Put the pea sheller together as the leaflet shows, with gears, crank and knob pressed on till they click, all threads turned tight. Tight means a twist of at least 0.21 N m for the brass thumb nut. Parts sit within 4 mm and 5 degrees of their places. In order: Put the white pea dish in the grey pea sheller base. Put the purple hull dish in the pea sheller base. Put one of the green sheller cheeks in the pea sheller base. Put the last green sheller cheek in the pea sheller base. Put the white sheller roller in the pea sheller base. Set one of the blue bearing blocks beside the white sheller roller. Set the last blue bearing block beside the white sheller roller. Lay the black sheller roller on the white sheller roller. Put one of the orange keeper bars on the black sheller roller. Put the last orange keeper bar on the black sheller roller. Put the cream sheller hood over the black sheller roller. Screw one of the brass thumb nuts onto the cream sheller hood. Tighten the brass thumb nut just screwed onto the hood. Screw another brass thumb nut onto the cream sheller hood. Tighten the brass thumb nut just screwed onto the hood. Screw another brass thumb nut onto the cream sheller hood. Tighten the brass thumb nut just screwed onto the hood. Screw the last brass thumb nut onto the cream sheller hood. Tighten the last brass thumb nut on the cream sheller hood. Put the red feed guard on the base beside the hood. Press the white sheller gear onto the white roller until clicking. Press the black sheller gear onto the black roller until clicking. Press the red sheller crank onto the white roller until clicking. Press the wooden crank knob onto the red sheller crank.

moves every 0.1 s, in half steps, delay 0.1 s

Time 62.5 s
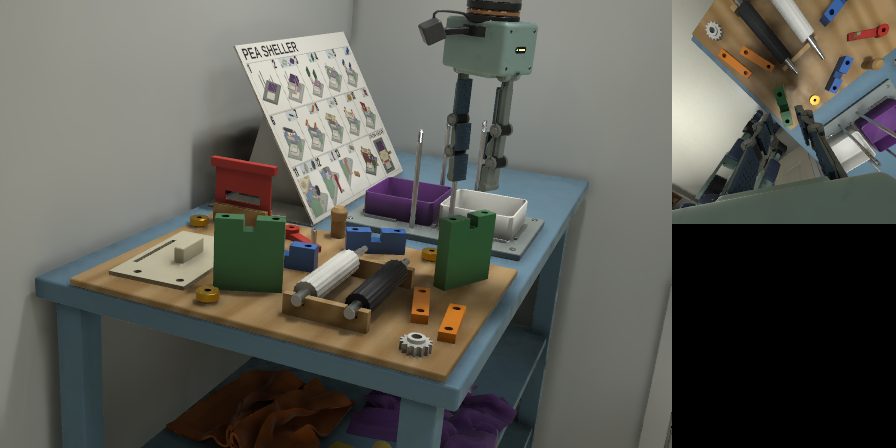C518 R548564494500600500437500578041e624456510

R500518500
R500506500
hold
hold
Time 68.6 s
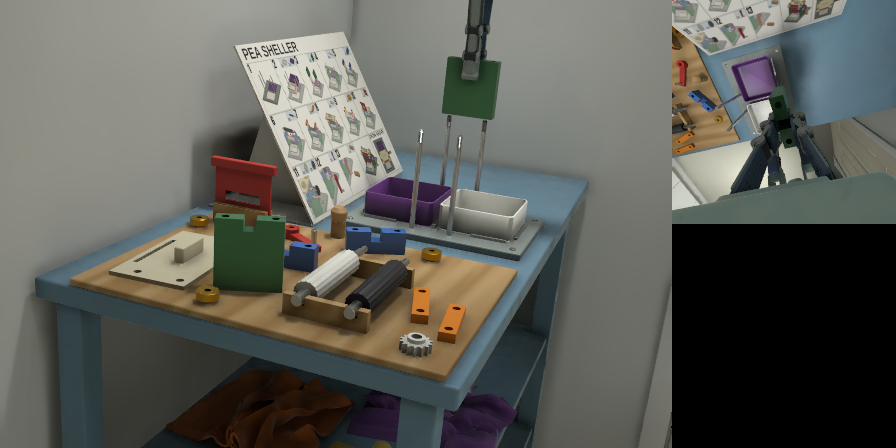C518 R558541578499600500541501591019e633458533

R501506499e503500506
R500508500e501502507
R500508500e498502504
R500508497
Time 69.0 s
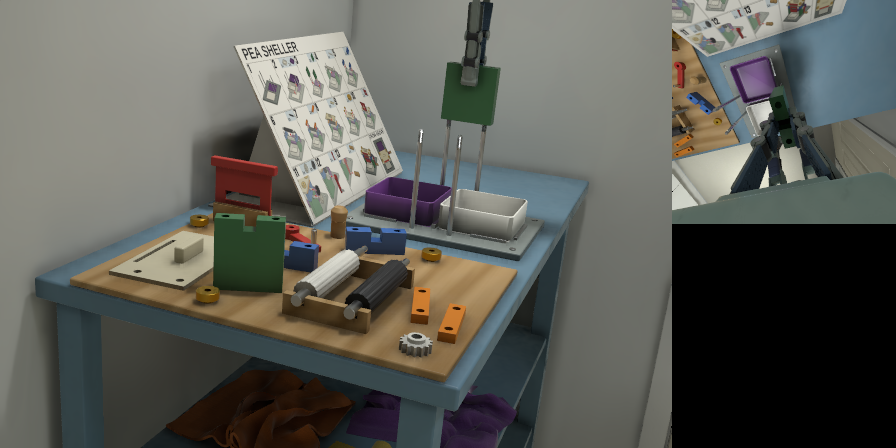C518 R558543578499600500541501591019e633458534

R501508499
R501508501
R500508500
R500508500
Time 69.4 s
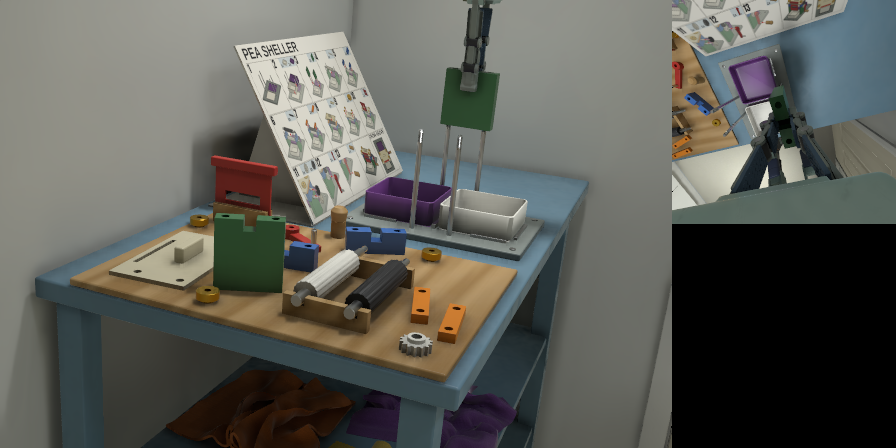C518 R558545578498600500541501591019e633458534

R500506500
hold
hold
hold
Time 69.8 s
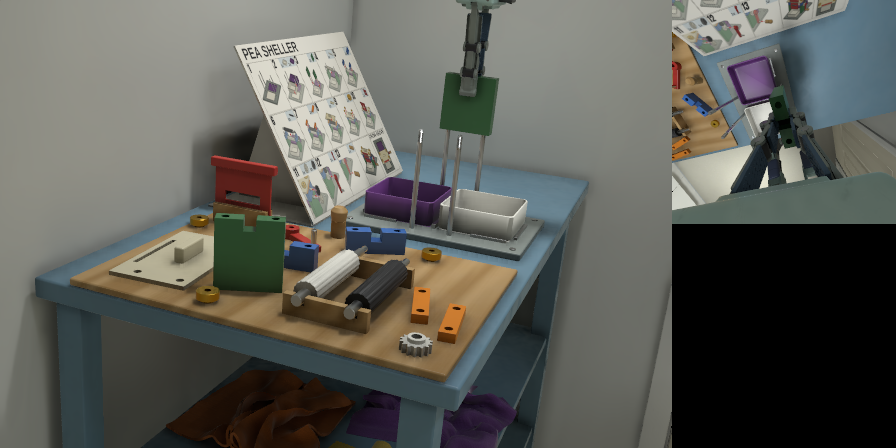C518 R558546578498600500541501591019e633458534

R500510500
R500526500
R500542500
R500550497
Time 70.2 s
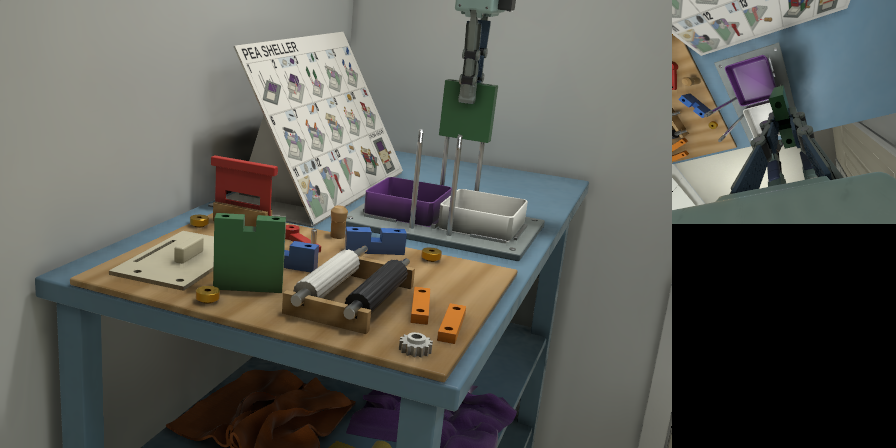C518 R558552578499600500541501591019e632459535

R500552497
R500552500
R500554500
R500556500
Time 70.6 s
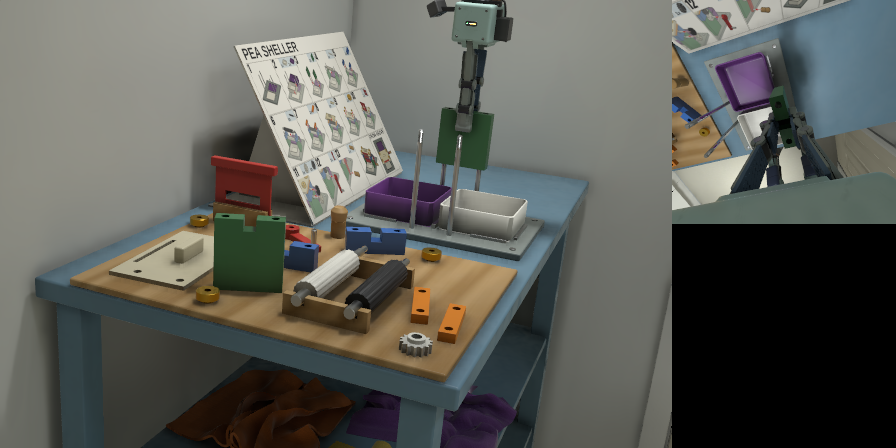C518 R558564578499600500541501591019e629462537

R500554500
R501552499
R501544499
R500534500
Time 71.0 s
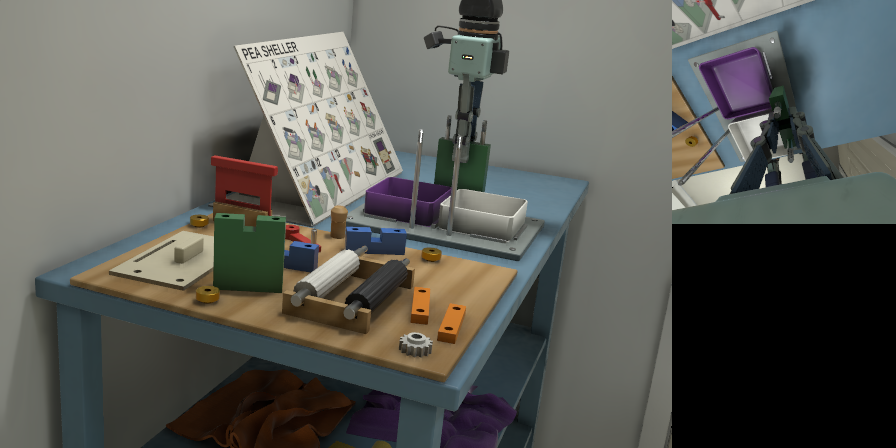C518 R558575578499600500541501591019e627465538

R500522500
R500514500
hold
hold
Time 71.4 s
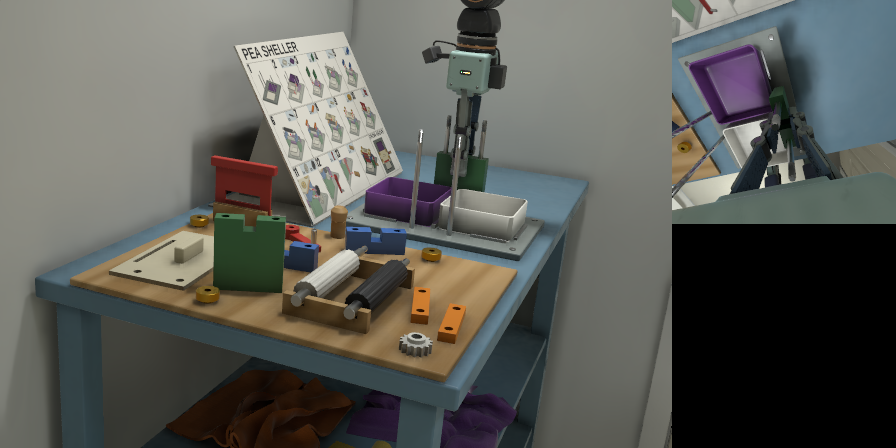C518 R558579578499600500541501591019e625467540

R500500500500498500521
hold
hold
hold
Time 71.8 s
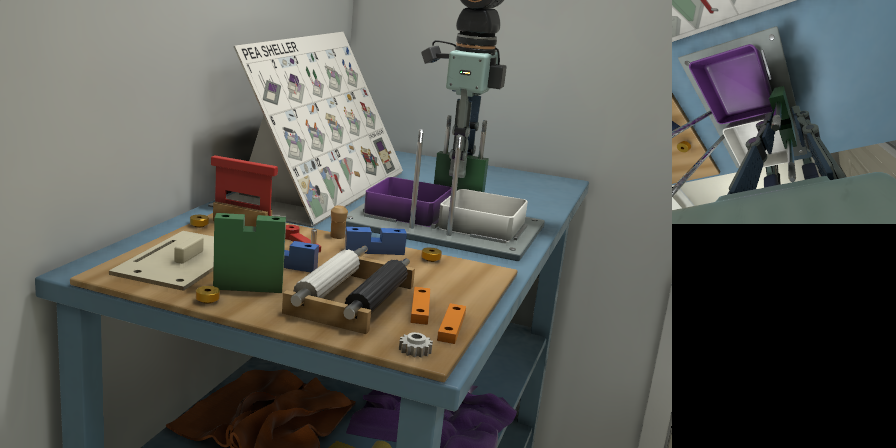C518 R558579578499600500541501591041e625468540

hold
R500490500
R500474500
R500450500
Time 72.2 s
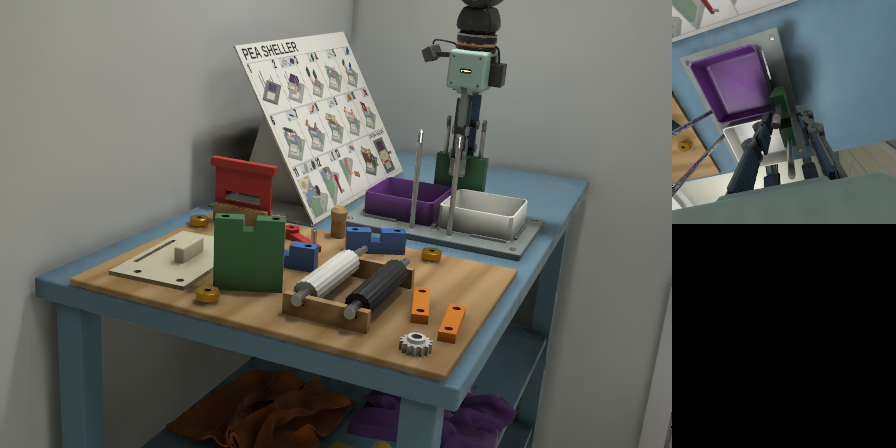C518 R558578578499600500541501591040e625467540

R500432500
R500416500
R501414499
R501424501
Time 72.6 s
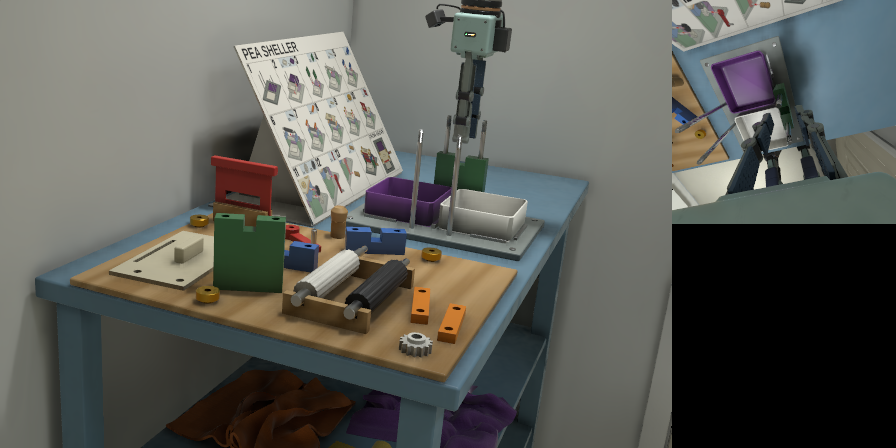C518 R558560578498600500541501591040e630461536

R501442501
R500462500
R500476500500502500500
R499488501
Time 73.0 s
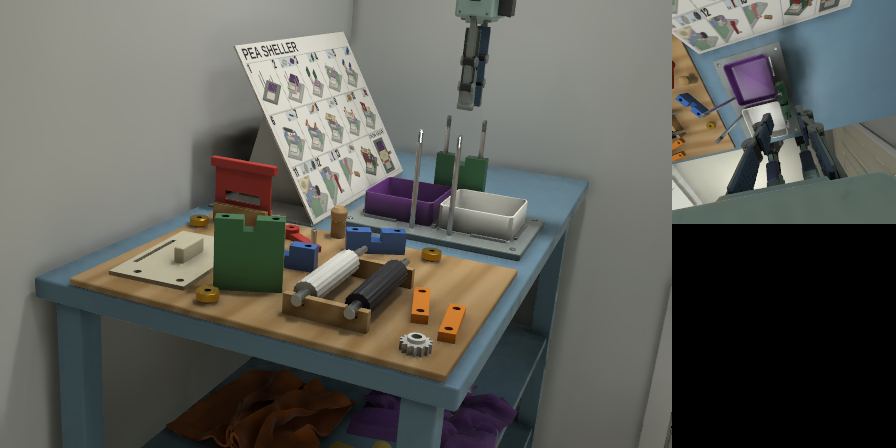C518 R558550578498600500541501591040e632459534

hold
R500502500
hold
hold
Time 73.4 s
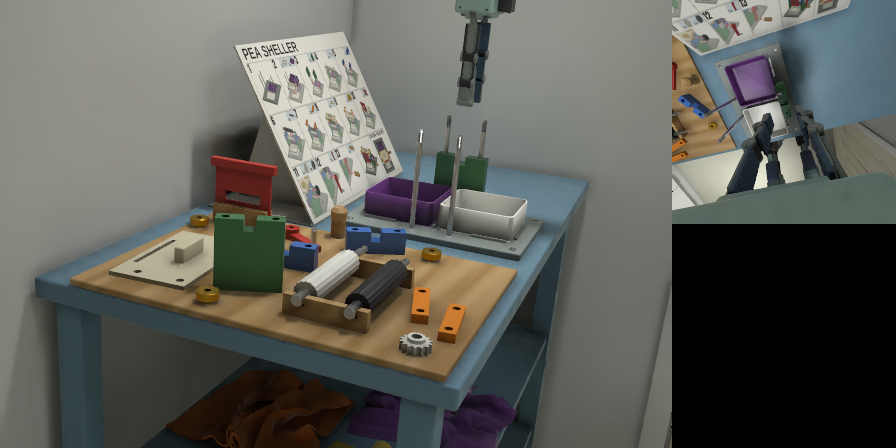C518 R558550578498600500541501591040e632459534

B502503499
B506507498
B511513496
B515518494
R499500499 B519523492
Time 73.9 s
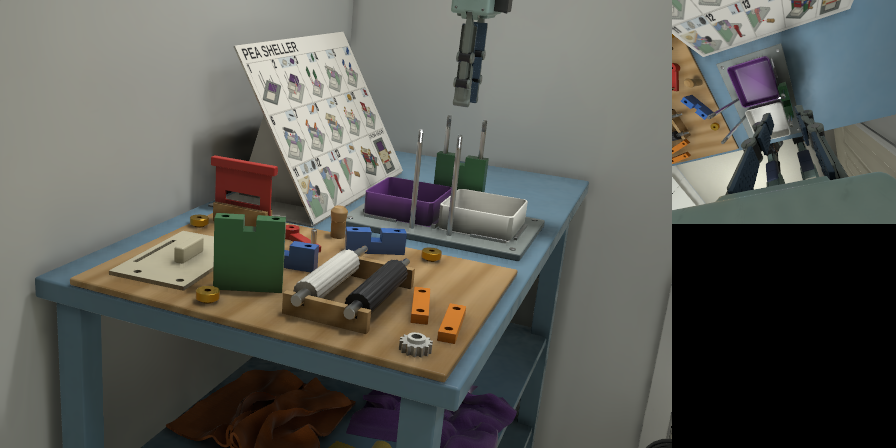C518 R556550577498600500542501591040e629459533

B522526491
B524529490
B527533489
B529535489
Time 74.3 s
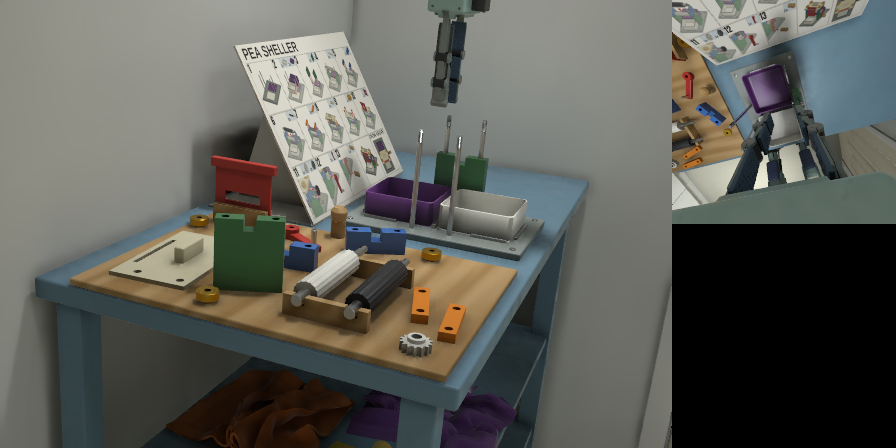C518 R544550572498600500545501589040e614459524

B530535488
B530535488
B529535488
B528534489
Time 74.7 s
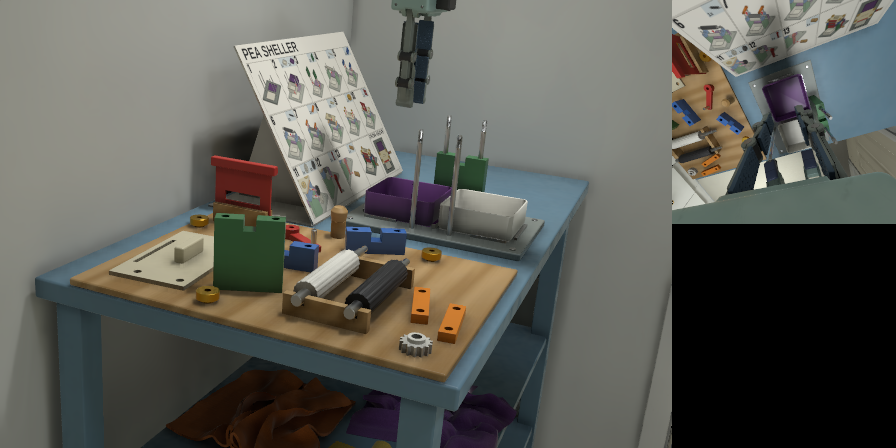C518 R531550567498600500548501588040e602459518

B527532489
B525529490
B522526491
B519523493
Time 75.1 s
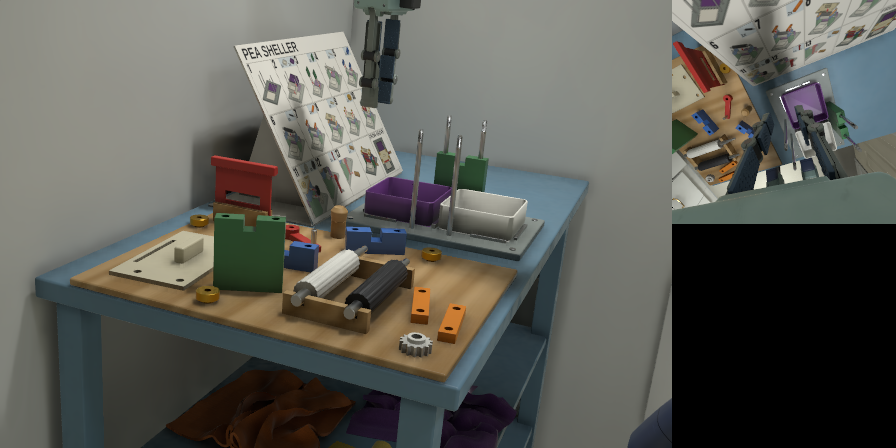C518 R517550561499600500551501586040e584459509

B514518494
B510513496
B506508497
hold
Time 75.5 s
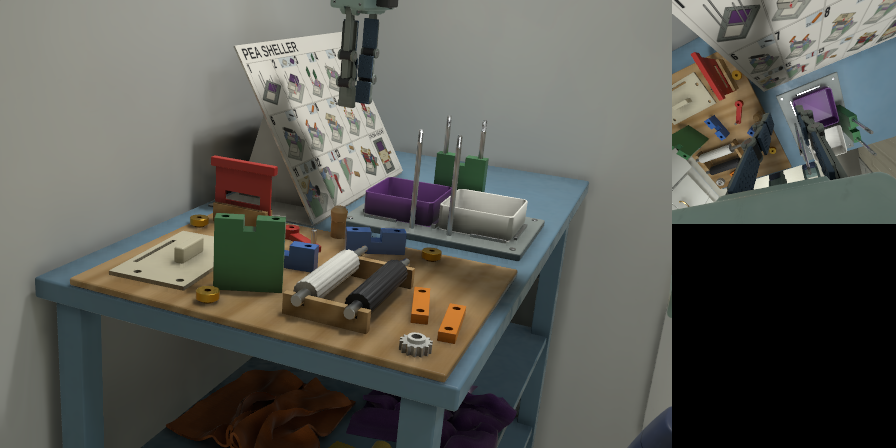C518 R510550559499600500552501585040e577459506

hold
hold
hold
hold
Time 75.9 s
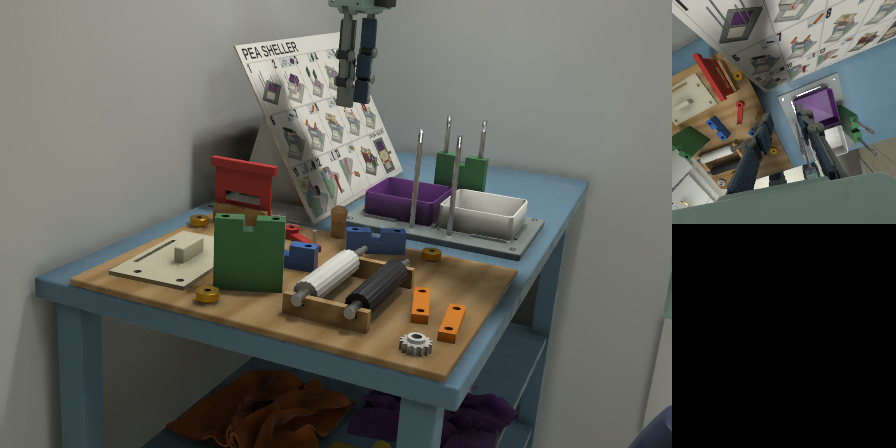C518 R510550559498600500552501585040e578459506

hold
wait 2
R495502488500498500500
R490504474500494500500
R479508449500490500500
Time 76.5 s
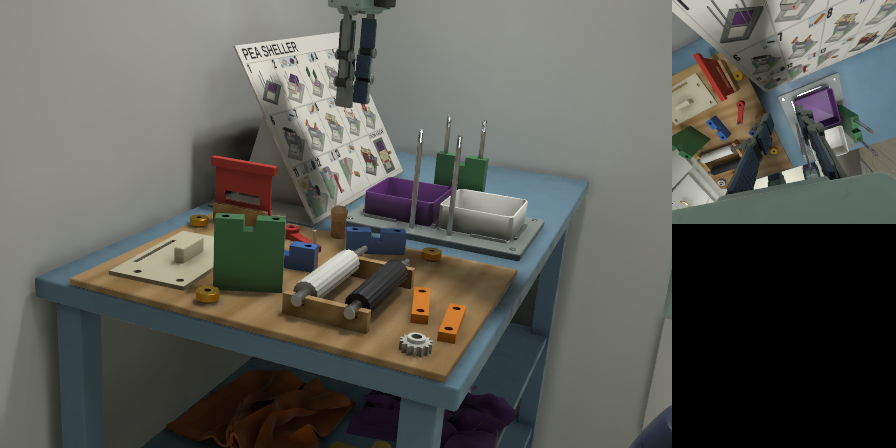C518 R509550557498600500551501586040e577458505

R471512426500486500500
R465514410500482500500
R463514405500480500500
R460516399499480499500
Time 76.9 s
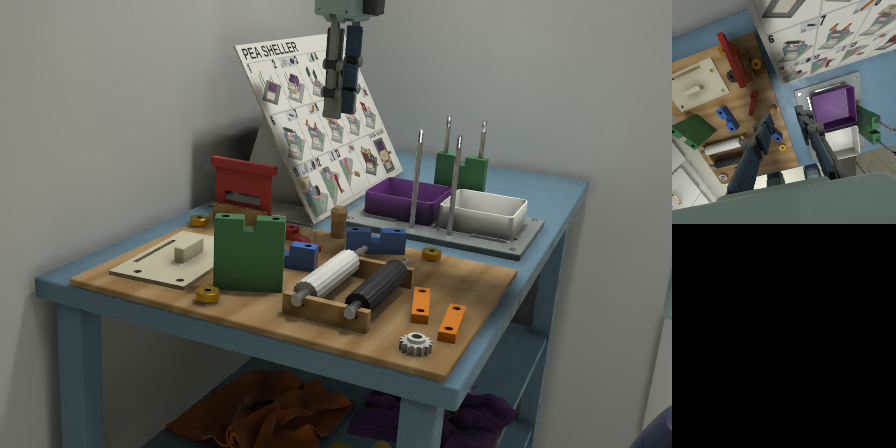C518 R504552543498600500543501590040e576456500

R459516397500480500500
R461518400500480500500
R461516400500480500500
R459518397499480499500
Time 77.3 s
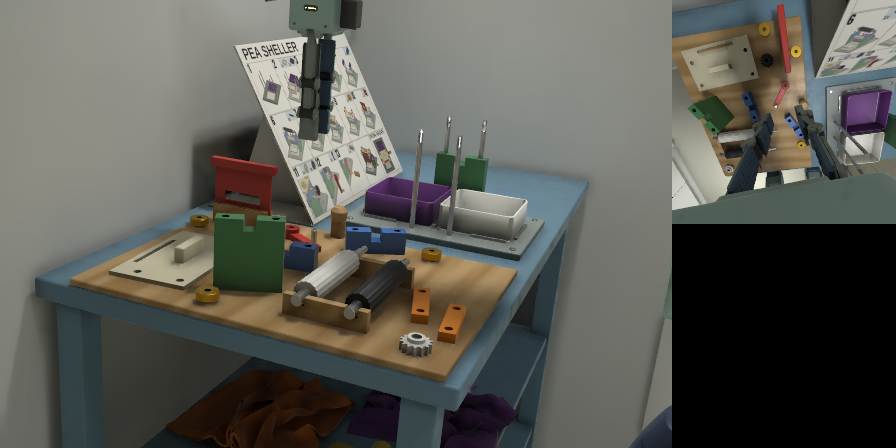C518 R494557518499600500526500596040e572455491

R460518399499480499500
R460516399499478501500
R460516399499478501500
R464516409500482500500
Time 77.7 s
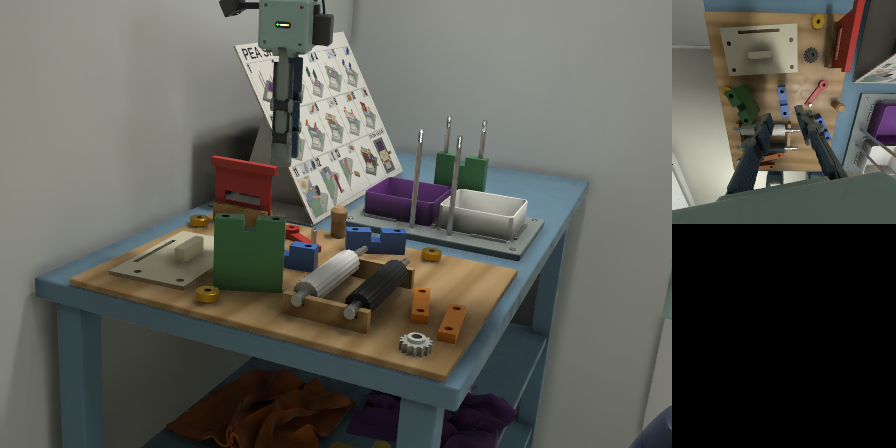C518 R487560498500600500512500599040e567457486

R467516419500484500500
R478520442500488500500
R485524462499492501500
R492522483
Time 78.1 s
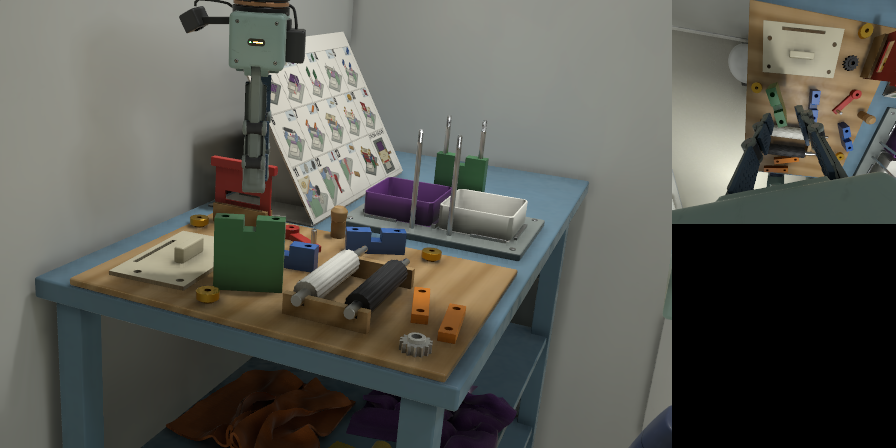C518 R480564480500600500499500600040e560461480

R497512494
hold
R501502501
hold
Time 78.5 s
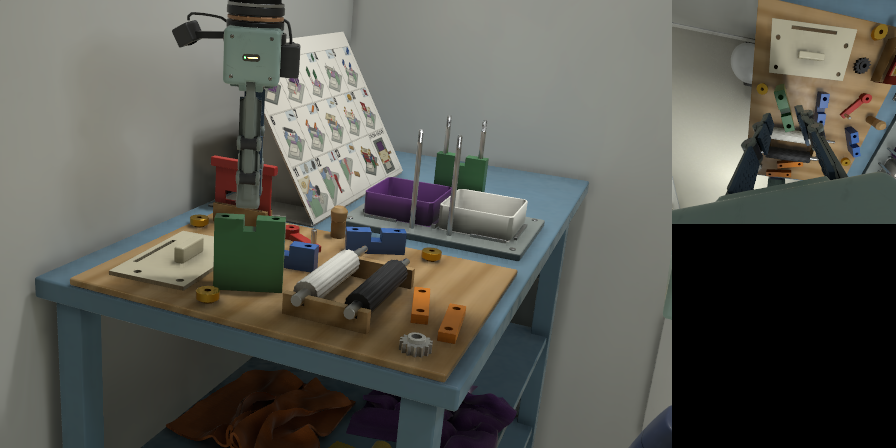C518 R479567478499600500499500600040e559462480

hold
hold
R500508500
R503518500
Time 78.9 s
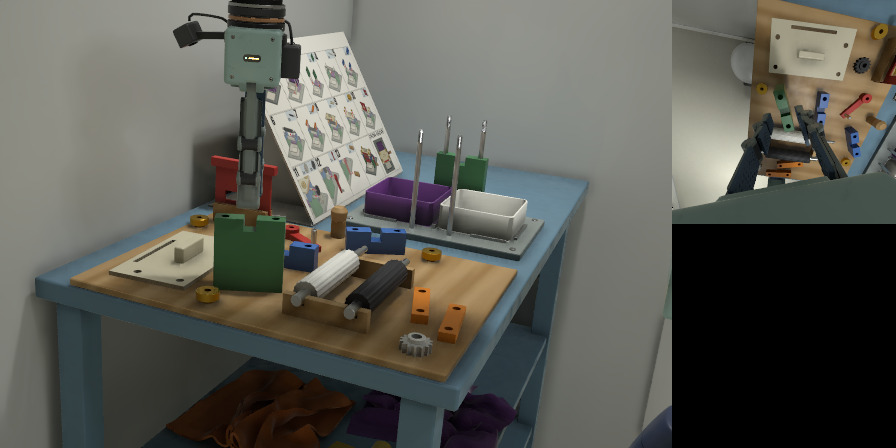C518 R479567478499600499499501600040e560462480

R503530500
R501538501
R501540501
R501538501
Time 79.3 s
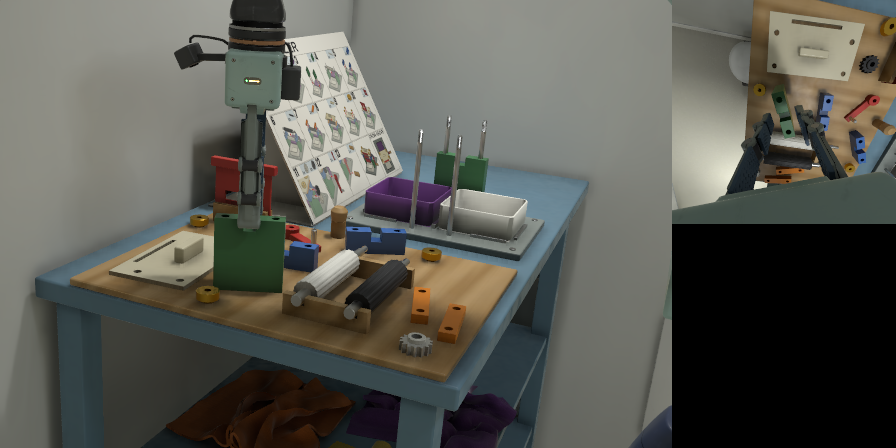C518 R480575479499600499499501600040e557464481

R500528500
R500520500499500499500
hold
R500502500500500500500
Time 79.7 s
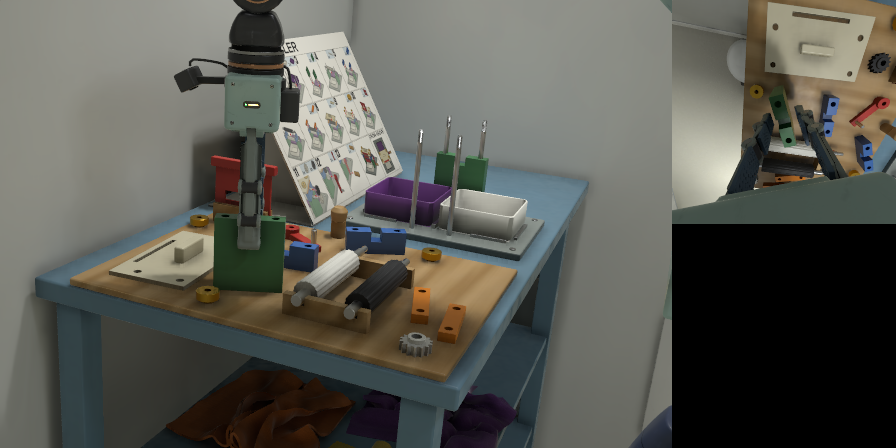C518 R480580479500600499499501600040e555466481

hold
R500500500500500500460
R500500500
hold
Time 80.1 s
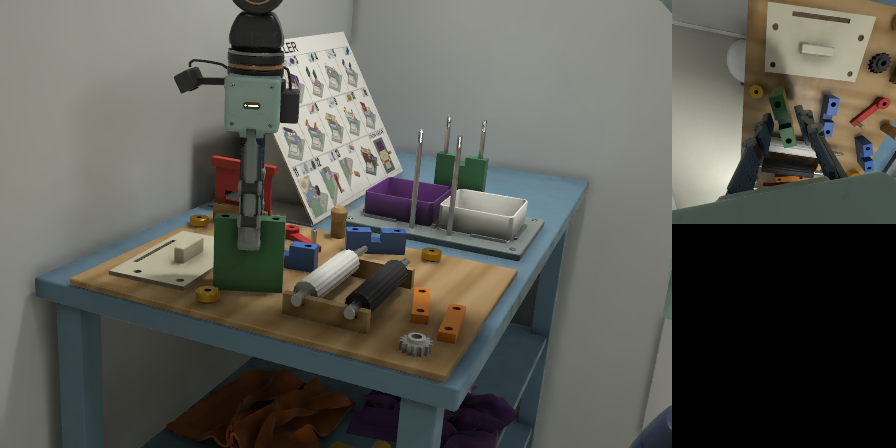C518 R480580479500600499499501600032e555466481

hold
hold
hold
hold
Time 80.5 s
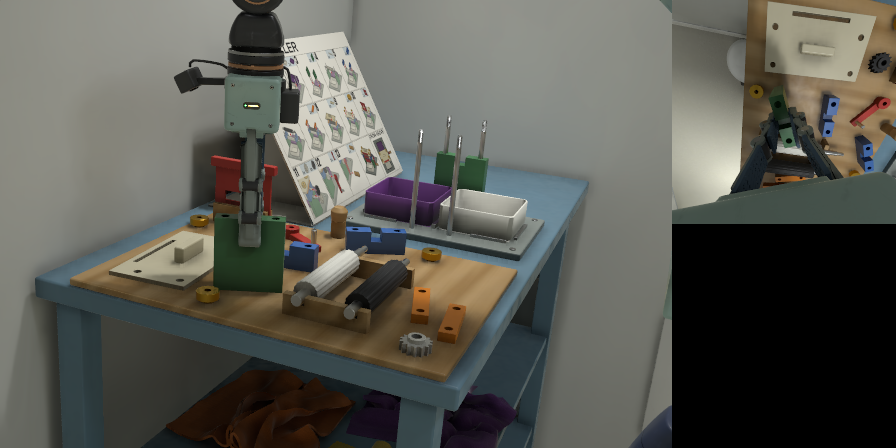C518 R480580479500600499499501600019e555466481

hold
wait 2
R500488500
R503472503
R512452513500502500500
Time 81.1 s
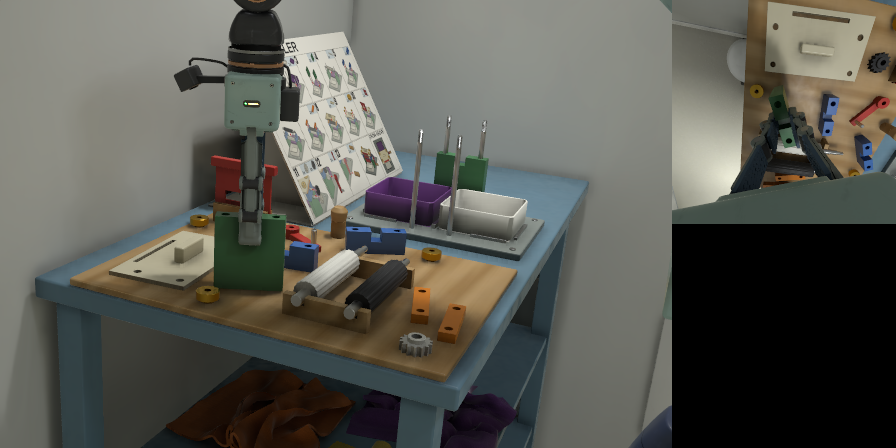C518 R480577479500600499499501600019e556465481

R527436527500506500500
R547438549500510500500
R563450564500512500500
R570458572500514500500
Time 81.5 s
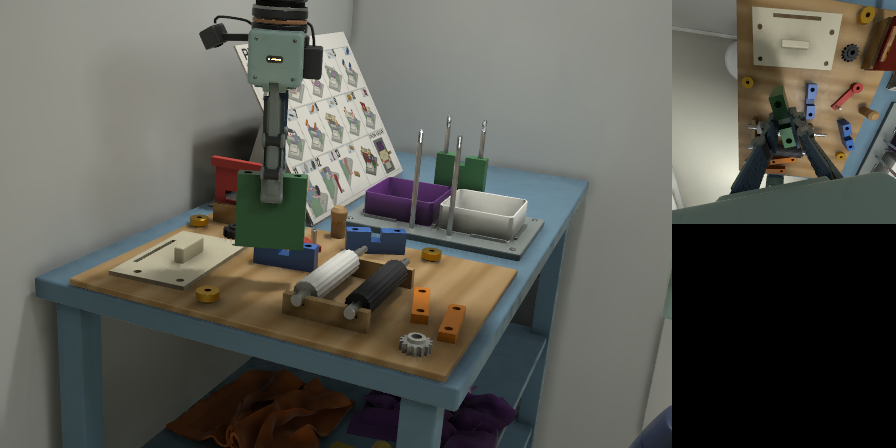C518 R489566488499600499505501600019e567456483

R571456573501514499500
R570458572500514497500
R571458573500514497500
R570458572500514500500
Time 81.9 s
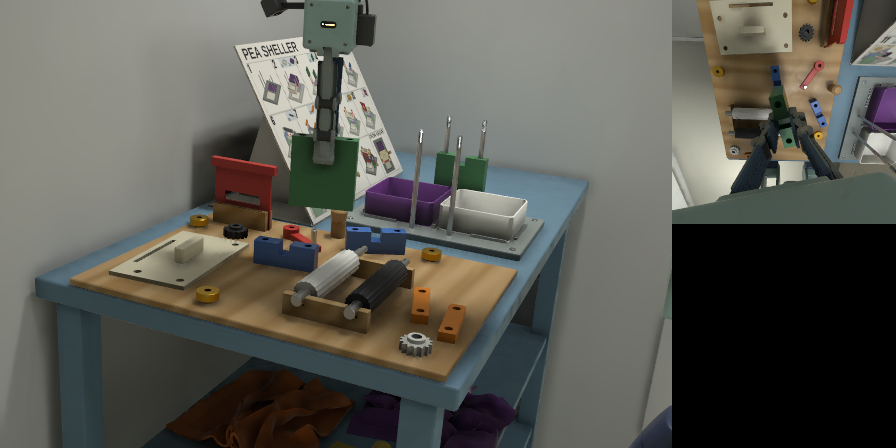C518 R503558502500600499515501599019e578450485

R570456572500514500500
R571458573501514499500
R571458573501514499500
R568460570501512499500
